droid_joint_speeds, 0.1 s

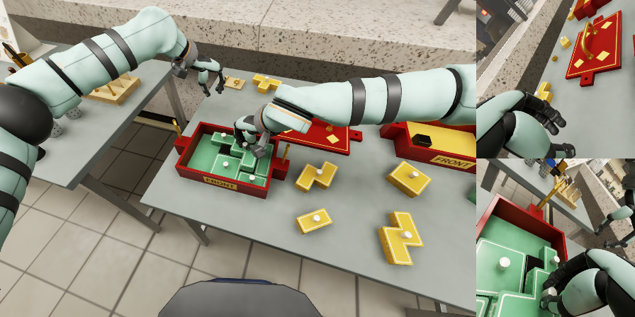R joints 103 50 -88 112 -133 57 -141, 512 0 75, -1 0 -100, 72 69 -1, 7, tips 12 31 105, 20 49 106, 5 51 105. L joints 92 46 -65 66 116 -68 0, 677 99 118, 0 0 -100, -57 82 0, 22, tips 12 -22 105, 20 -57 106, 5 -57 106. Torso joints 154. Base. Camera 203 4 472, 55 3 -83, 4 -100 -1

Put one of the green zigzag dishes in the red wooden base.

[-0.13, -0.07, -0.05, -0.06, -0.17, -0.07, 0.08, 1.00, 0.000, 0.000, 0.000, 0.000, 0.000, 0.000, 0.000, 0.000, 0.000, 0.00, 0.00, 0.00, 0.00, 0.00, 0.00, 0.00, 0.73, 0.000, 0.000, 0.000, 0.000, 0.000, 0.000, 0.000, 0.000, 0.000, 0.000, 0.000, 0.000, 0.00]
